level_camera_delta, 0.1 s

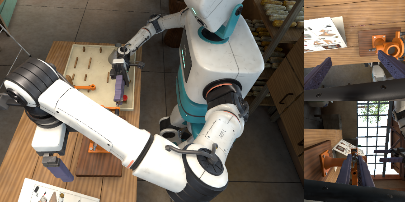R -87 675 500, 0 0 -100, -17 -99 0, 16. L -169 524 224, 0 100 0, -6 0 100, 128. Base. Camera 835, 5 80 60, 100 -6 0

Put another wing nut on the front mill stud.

R500501494500500500484
